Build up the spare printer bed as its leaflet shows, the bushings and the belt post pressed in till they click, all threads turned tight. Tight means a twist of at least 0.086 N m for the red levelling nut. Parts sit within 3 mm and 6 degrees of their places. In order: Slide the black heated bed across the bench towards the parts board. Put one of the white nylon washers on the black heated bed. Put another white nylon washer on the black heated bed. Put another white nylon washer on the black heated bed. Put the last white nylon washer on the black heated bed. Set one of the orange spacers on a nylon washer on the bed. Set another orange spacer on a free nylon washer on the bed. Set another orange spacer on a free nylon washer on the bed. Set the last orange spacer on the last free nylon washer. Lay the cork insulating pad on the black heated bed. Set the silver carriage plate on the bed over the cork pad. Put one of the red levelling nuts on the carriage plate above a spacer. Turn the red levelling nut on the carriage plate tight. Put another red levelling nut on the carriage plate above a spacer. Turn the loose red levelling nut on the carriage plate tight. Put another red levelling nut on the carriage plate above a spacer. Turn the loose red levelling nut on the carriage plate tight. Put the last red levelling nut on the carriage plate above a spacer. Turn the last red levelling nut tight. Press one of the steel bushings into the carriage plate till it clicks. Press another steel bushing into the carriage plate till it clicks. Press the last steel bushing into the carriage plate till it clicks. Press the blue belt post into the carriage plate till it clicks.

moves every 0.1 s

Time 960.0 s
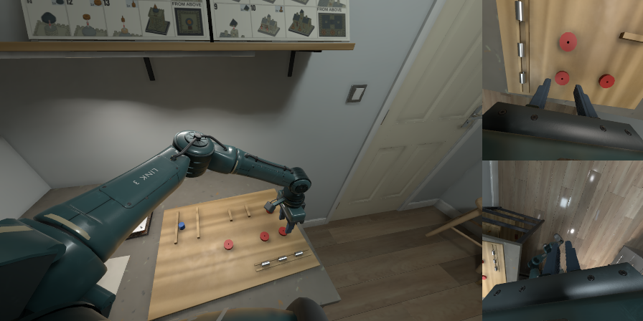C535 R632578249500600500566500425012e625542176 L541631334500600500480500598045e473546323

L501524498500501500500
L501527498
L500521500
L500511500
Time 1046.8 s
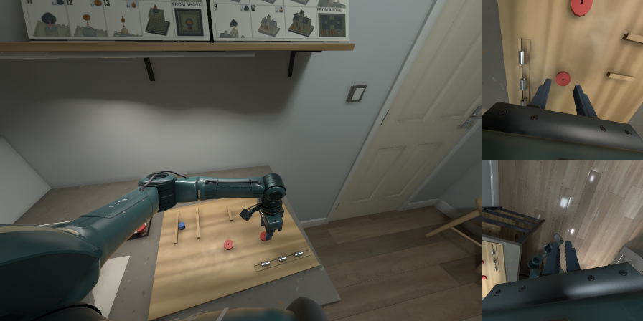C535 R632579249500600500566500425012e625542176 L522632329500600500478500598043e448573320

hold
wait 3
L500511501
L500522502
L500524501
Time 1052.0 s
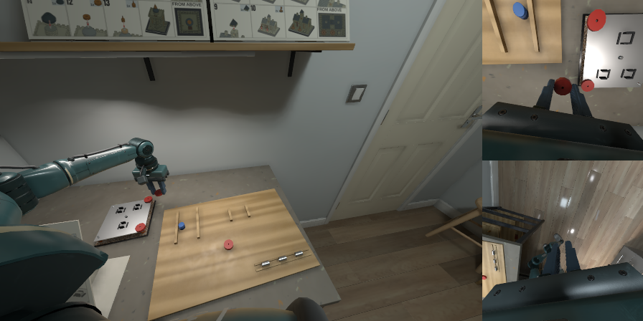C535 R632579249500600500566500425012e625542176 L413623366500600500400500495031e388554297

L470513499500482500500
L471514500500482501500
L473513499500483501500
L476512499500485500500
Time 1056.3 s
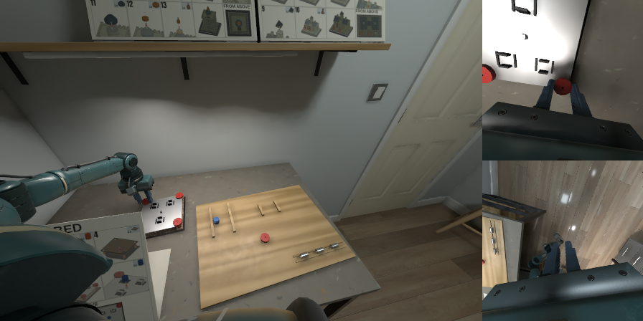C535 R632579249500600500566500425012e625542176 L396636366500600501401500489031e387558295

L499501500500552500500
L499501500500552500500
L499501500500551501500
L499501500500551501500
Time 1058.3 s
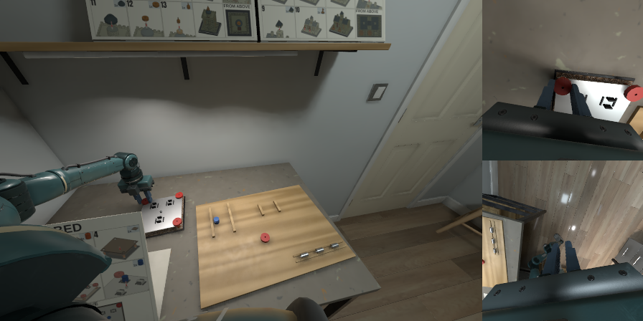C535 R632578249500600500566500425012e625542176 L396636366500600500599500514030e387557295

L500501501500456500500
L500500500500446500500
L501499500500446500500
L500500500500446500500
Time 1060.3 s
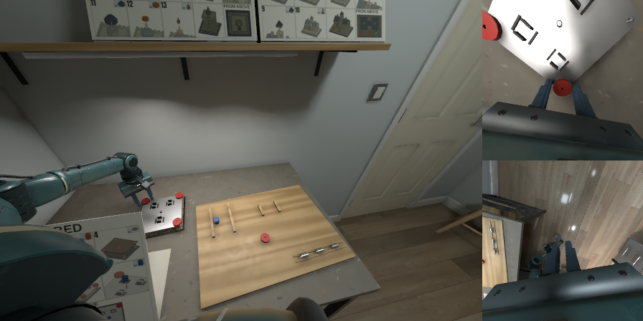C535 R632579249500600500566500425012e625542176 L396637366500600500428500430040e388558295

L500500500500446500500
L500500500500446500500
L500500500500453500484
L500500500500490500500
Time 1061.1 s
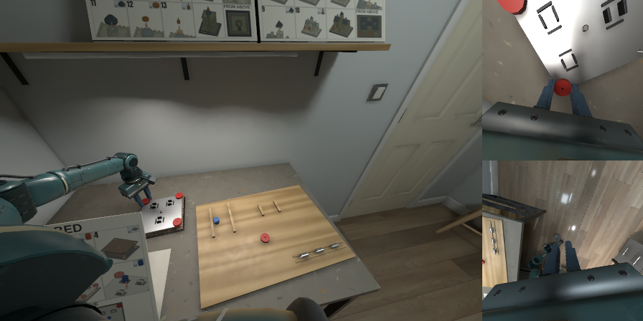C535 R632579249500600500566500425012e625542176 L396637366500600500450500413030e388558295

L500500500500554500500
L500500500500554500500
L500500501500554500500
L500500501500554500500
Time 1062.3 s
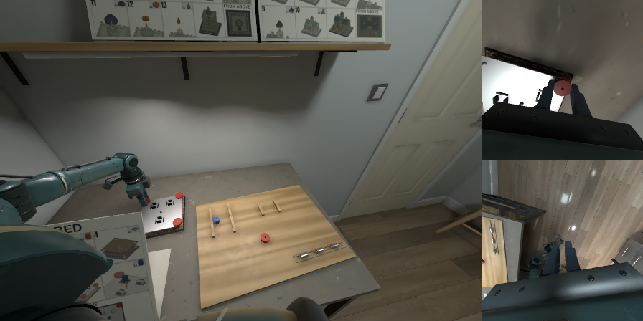C535 R632579249500600500566500425012e625542176 L396637366500600501476499597030e388558295

L501500500499553500500
L501500499499554500500
L500500499499554500500
L500500499499553500500e500497501
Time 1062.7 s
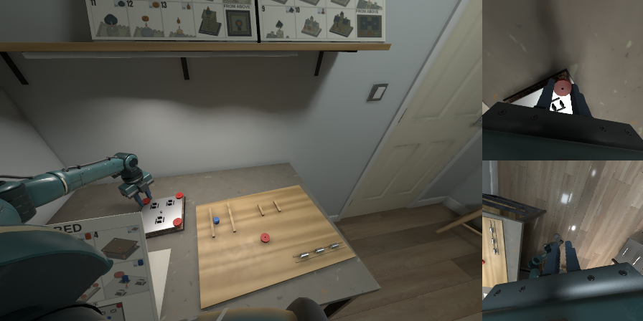C535 R632579249500600500566500425012e625542176 L396637366500600501552499585030e388558294

L500500499499553500500
L500500499499554500500
L500500499499551500500
L500500499499532500500
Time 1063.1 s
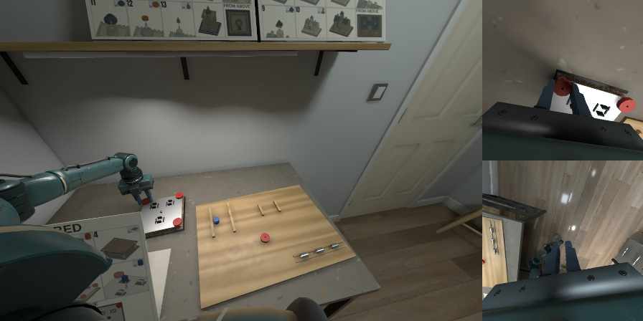C535 R632578249500600500566500425012e625542176 L396637366500600501597499526030e387557295

hold
L499500500499502500500
hold
hold
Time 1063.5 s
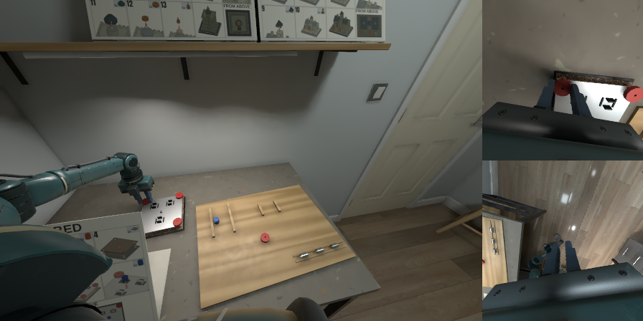C535 R632578249500600500566500425012e625542176 L396637366500600501599499515030e387557295

L500500499500478500510
L500500499500456500500
L500500500500446500500
L500500501500446500500
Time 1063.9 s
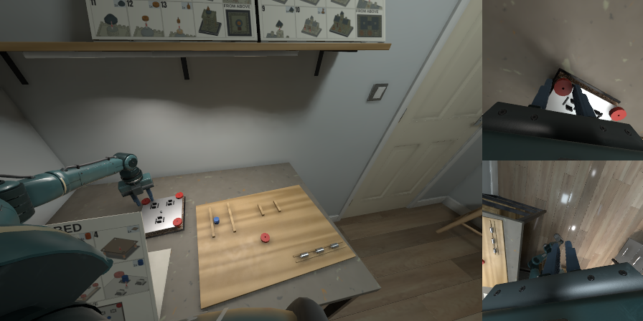C535 R632578249500600500566500425012e625542176 L396637366500600501580499561040e387557294

L500500500500446500500e500498501
L500500499499446500500
L500499500500446500500
L501500500500446500500
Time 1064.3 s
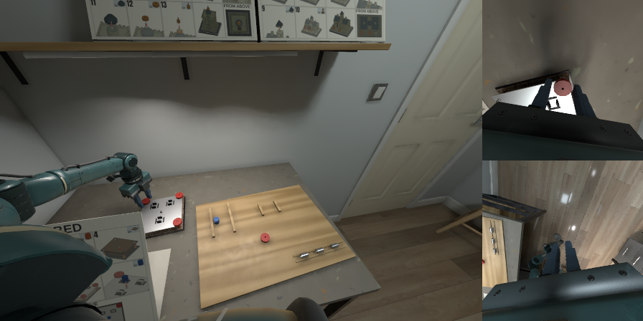C535 R632578249500600500566500425012e625542176 L396637366500600501512499599040e387557295

L500500500500446500500
L500500500500446500500
L500500500500446500500
L501500500500449500500e500498501
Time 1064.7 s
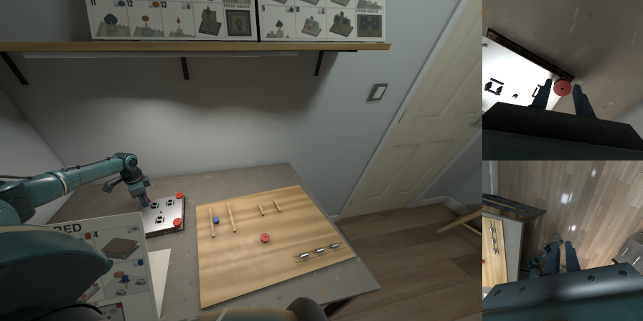C535 R632578249500600500566500425012e625542176 L396636366500600501438500578040e387558294

L500500500500461500500
L500499500500474500500
L500500499500481500500
L500500499500483500500
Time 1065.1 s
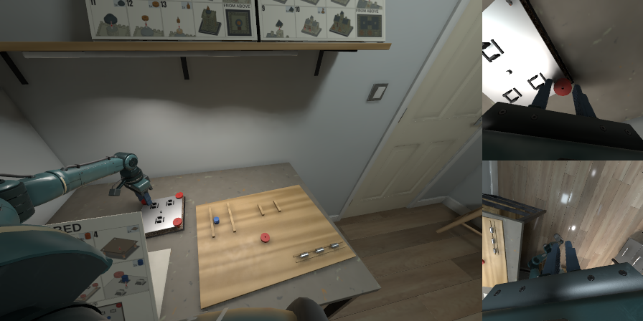C535 R632578249500600500566500425012e625542176 L396636366500600501410500543040e387557294

L499500500500483500500
L500500500500480500500
L500500500500467500500
L500500500500454500500
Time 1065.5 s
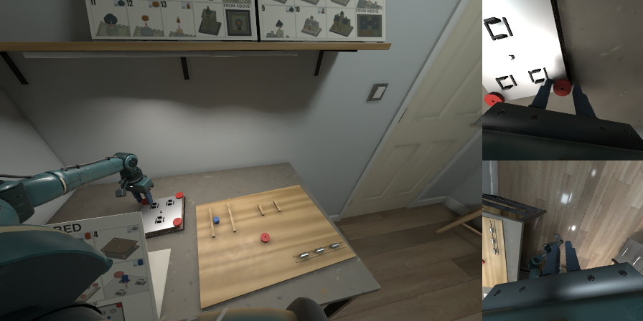C535 R632578249500600500566500425012e625542176 L396636365500600501401500510040e387557294

L500500500500448500500
L501500500500447500500
L500500500500446500500
L500500500500445500500e500497501
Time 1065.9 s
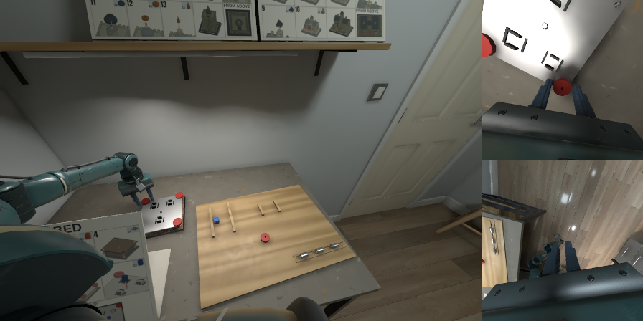C535 R632578249500600500566500425012e625542176 L396636365500600500422500438040e387558294

L500500500500446500500
L500499500501446500500
L500500499500446500500
L500500500500453500484
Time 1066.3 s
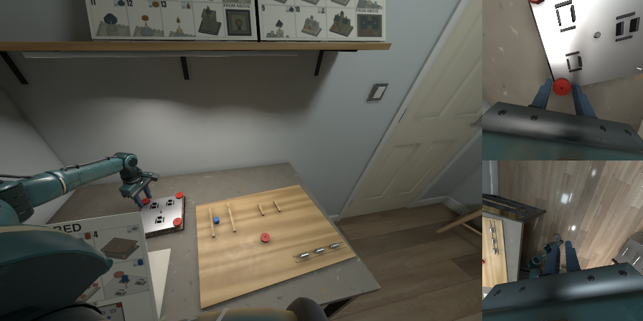C535 R632578249500600500566500425012e625542176 L396636365500600501490501401040e387557294

L500501500500490500500
L500501500500530500500
L500501500500550500500
L500501500500553500500
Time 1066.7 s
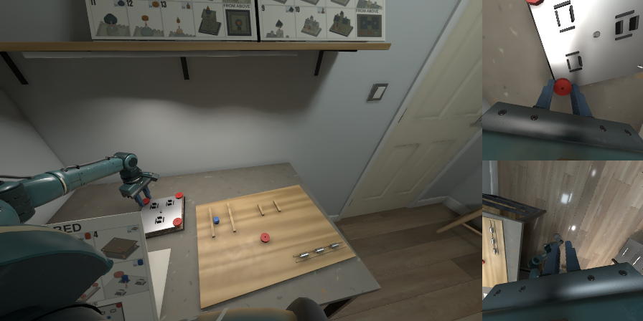C535 R632578249500600500566500425012e625542176 L396636365500600501468501405031e387558294

L500501500500554500500
L500501500500554500490e500497501
L500501500500554500500
L500501500500554500500
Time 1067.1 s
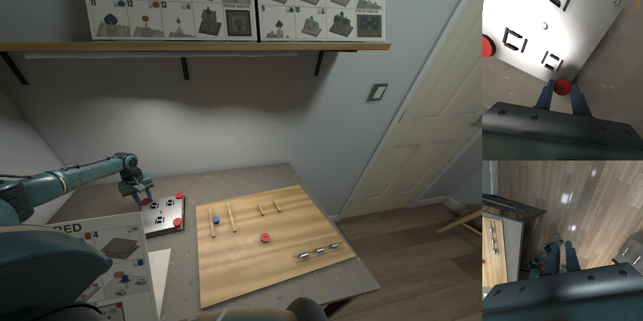C535 R632578249500600500566500425012e625542176 L396636365500600501411500455031e387557294

L500501500499555500500
L500501500499554500500
L500501500500553500500
L500501500500554500500
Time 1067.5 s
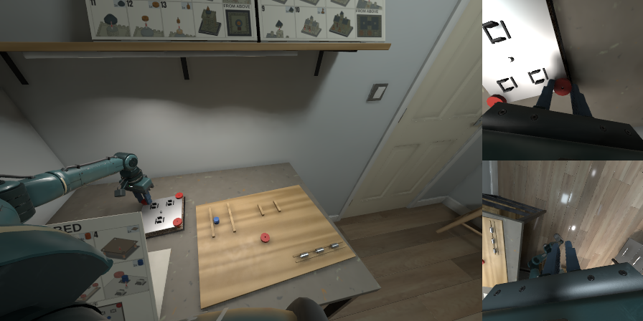C535 R632578249500600500566500425012e625542176 L396636365500600500405500532031e387557294

L500501500500554500500
L500501500500554500500
L500501500500554500500e500497501
L500501500500554500500
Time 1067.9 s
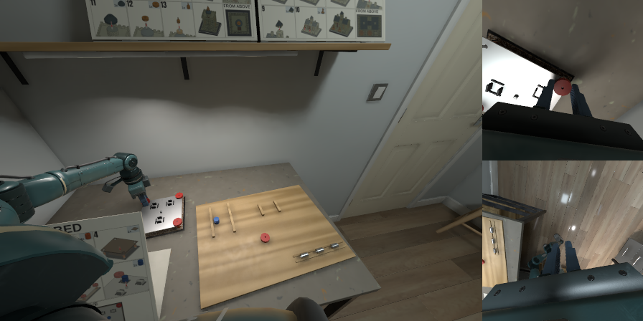C535 R632578249500600500566500425012e625542176 L396636365500600501456499590031e387557294

L500501500500554500500
L500501500499554500500
L500501499499554500500
L500501499500553500500
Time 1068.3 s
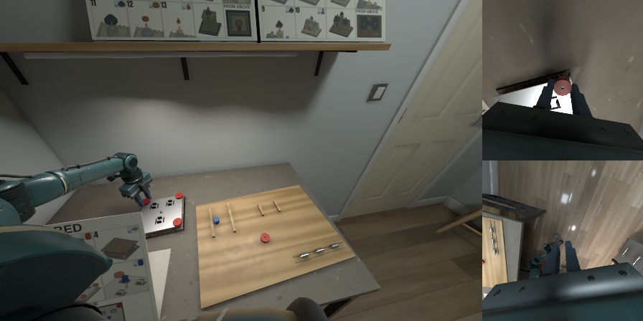C535 R632579249500600500566500425012e625542176 L396637365500600500533499594031e387557295

L500501499500554500500
L500500500500554500500
L500500500500554500500
L500500500500550500500e500497502
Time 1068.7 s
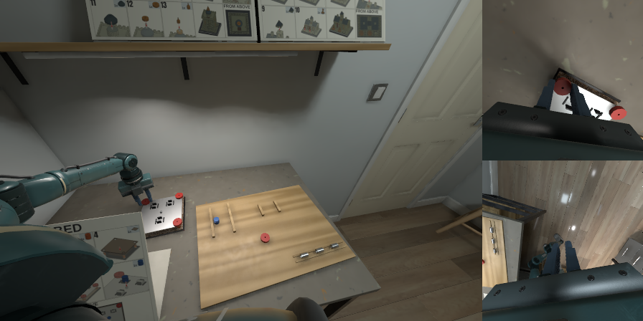C535 R632579249500600500566500425012e625542176 L396637365500600501590499543030e387557294

L500500500500533500500
hold
hold
hold
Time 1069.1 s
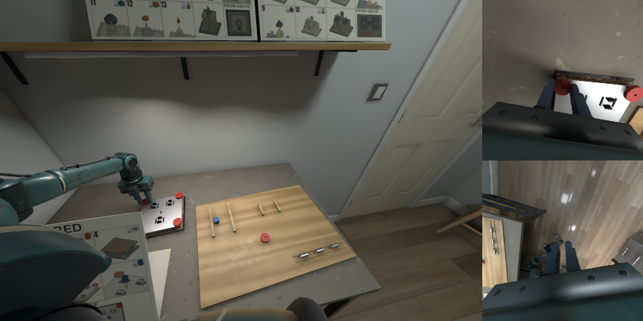C535 R632578249500600500566500425012e625542176 L396636365500600501599500515030e387556295

L500500500500478500510
L500500500500456500500
L500500500500447500500
L500500500500447500500
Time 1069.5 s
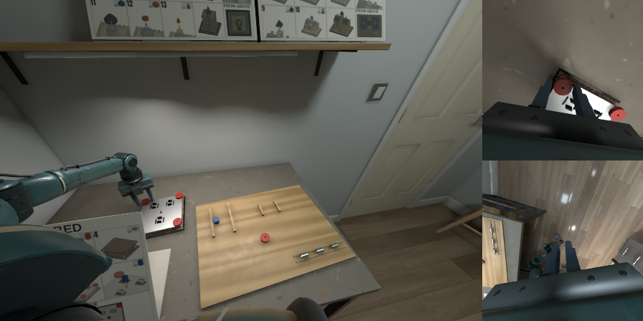C535 R632578249500600500566500425012e625542176 L396636365500600501585499553040e387557294

L500500500500446500500
L500500500500446500500
L500500500500446500500
L500500500500446500500
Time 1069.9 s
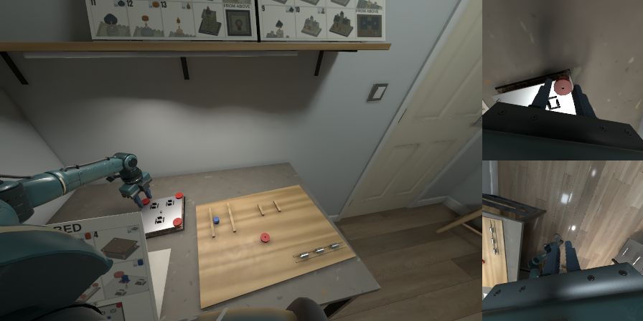C535 R632578249500600500566500425012e625542176 L396636365500600501522499598040e387557294

L500500500500447500500e500498501
L500500500500447500500
L500500500500446500500
L500500500500446500500
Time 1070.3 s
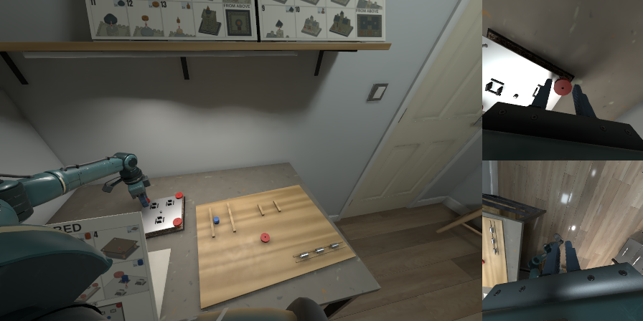C535 R632578249500600500566500425012e625542176 L396636365500600501439499579040e387557294

L500500500500446500500
L500500500500446500500
L500500500500446500500
L500500500500447500500e500498500
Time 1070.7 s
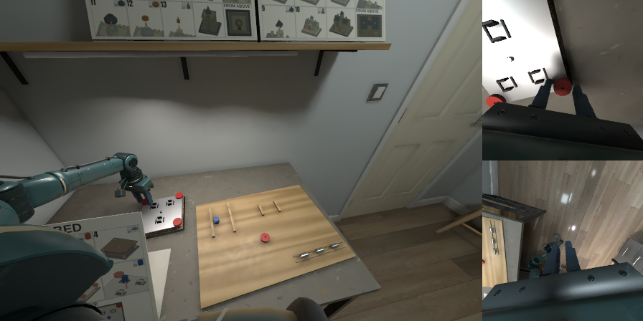C535 R632578249500600500566500425012e625542176 L396636365500600501401500512040e387558294

L500500500500446500500
L500500500500446500500
L500500500500447500500
L500500500500447500500
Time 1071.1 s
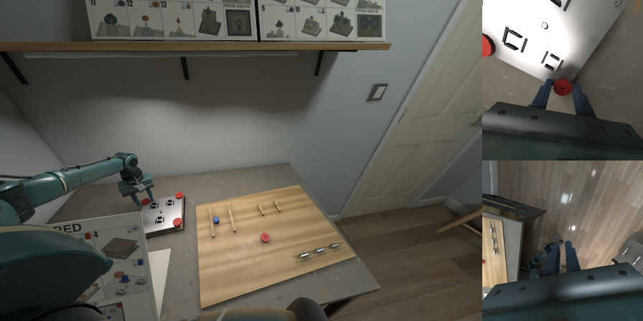C535 R632578249500600500566500425012e625542176 L396636365500600500422500438040e387558294

L500500500500446500500
L500500500500446500500
L500500500501446500500e499497500
L500500500501454500484
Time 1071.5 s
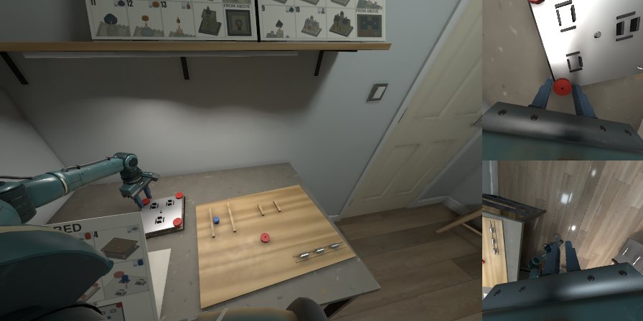C535 R632578249500600500566500425012e625542176 L396636365500600500480500402040e387558294

L500499500500491500500
L500500500500530500500
L500500500500550500500
L500500500500554500500
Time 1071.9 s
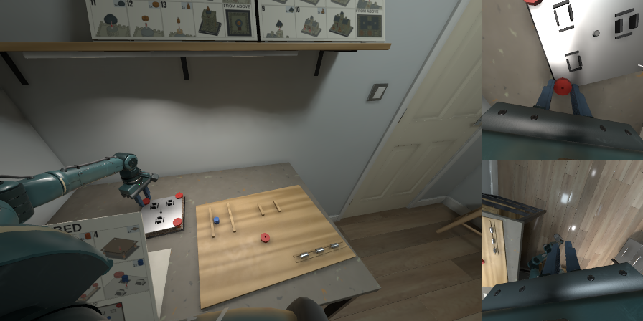C535 R632578249500600500566500425012e625542176 L396636365500600501467501406031e387557294

L500500500499553500500
L500500500499554500490
L500500500500554500500
L500500500500554500500
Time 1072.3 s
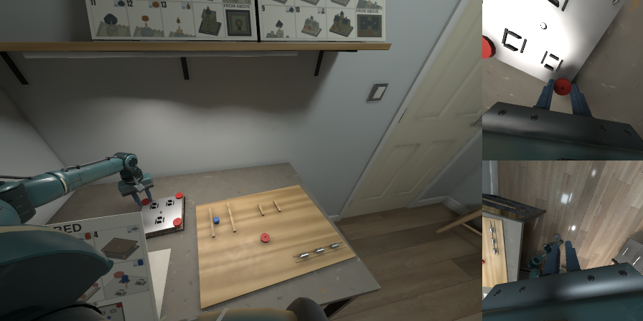C535 R632578249500600500566500425012e625542176 L396636365500600500410500456031e387558294

L500500500500554500500e500497501
L500500500500554500500
L500500500500554500500
L500500500500554500500
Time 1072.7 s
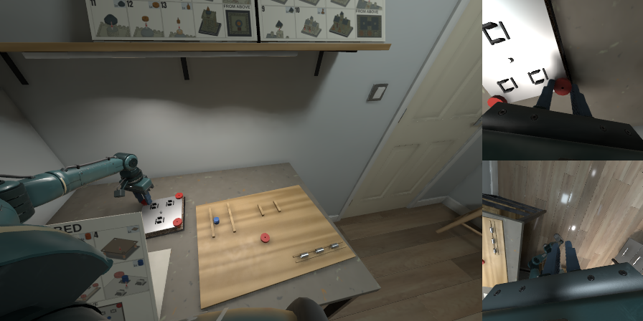C535 R632579249500600500566500425012e625542176 L396637365500600501406500534031e387557294

L500500500500554500500
L500500500500554500500
L500500500500553500500
L500500500499553500500
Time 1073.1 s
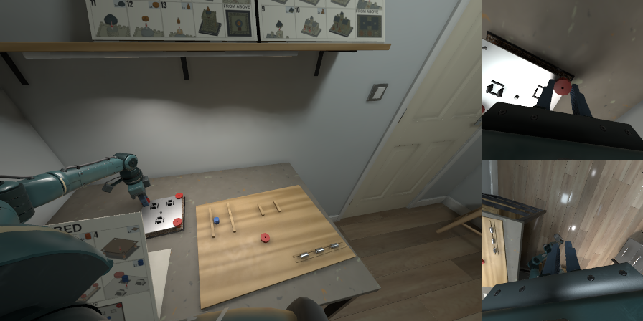C535 R632579249500600500566500425012e625542176 L396637365500600501458499591031e387558294

L500500500499554500500e501497502
L500500500500554500500
L500500500500554500500
L500500500500553500500
